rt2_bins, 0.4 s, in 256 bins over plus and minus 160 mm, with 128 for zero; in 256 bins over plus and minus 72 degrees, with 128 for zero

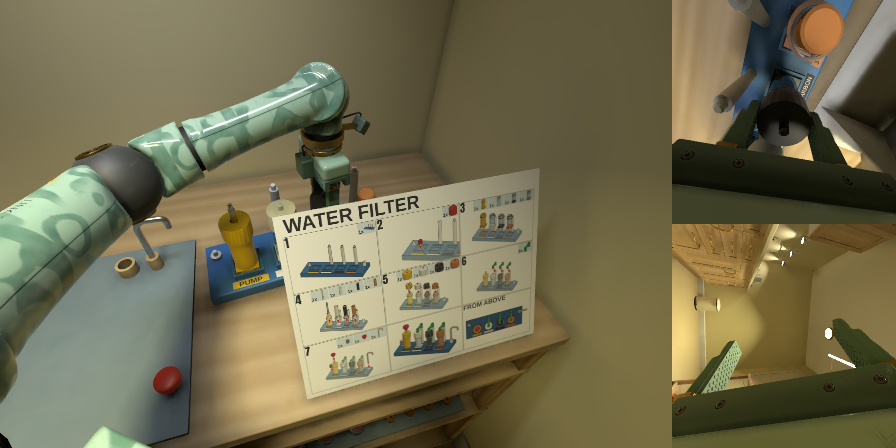R -191 -204 744, -79 54 29, 0 -47 88, 110. L 563 201 1014, 0 0 -100, -70 -71 0, 55. Base. Camera 126 26 1427, 67 23 -71, 33 -94 0

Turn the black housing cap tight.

0 128 128 128 128 128 128 0 128 128 128 128 128 128 94 128 128 128
